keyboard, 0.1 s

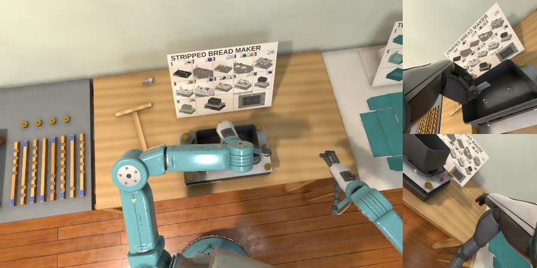R 429 996 169, 0 100 0, -12 0 99, 96, tips 15 -36 106, 21 129 107, 4 130 108. L 78 923 286, -1 100 -1, 31 0 -95, 8, tips 15 -34 124, 24 -58 125, 7 -58 126. Base. Camera 1195, 0 95 32, 100 0 0

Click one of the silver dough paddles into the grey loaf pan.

L> d16 f9 w4 q1 x8
